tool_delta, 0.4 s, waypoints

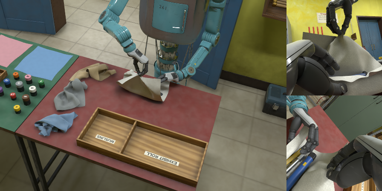R 46 1096 1269, -4 99 -12, 94 0 -35, 0, tips 14 44 122, 20 57 125, 4 52 122. L 132 1215 1316, -85 49 -19, 25 69 68, 30, tips 15 -24 124, 21 -69 125, 4 -69 125. Base. Camera 2025, 4 70 71, 100 -6 0

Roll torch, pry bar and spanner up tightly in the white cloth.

R469500507500487500500t503512494i500487495m500500500 L523507522496497497501t500499500i500499500 B500500500
